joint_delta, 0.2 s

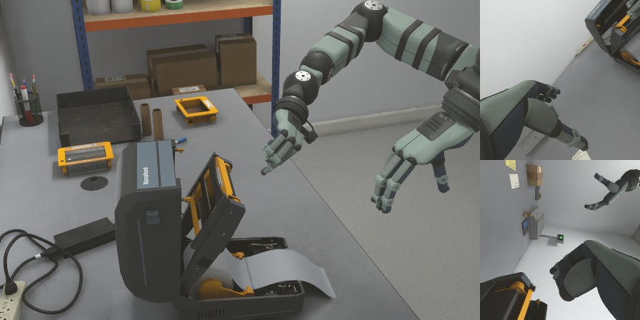R joints 123 58 50 107 0 -11 -130, 583 -146 338, 76 24 -60, -5 95 31, 0, tips 18 37 67, 15 39 104, 5 36 63, -8 33 56. L joints 154 28 63 110 69 -18 -11, 471 127 432, 0 0 -100, -100 0 0, 81, tips 13 10 103, 18 -89 104, 3 -89 105, -11 -90 102. Torso joints 718. Camera 878 685 844, -25 -84 -48, -96 29 -1

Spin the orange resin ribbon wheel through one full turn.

R560534498570544522522500t500500500i500501500m500500501r500500500 L499499499498499500499500
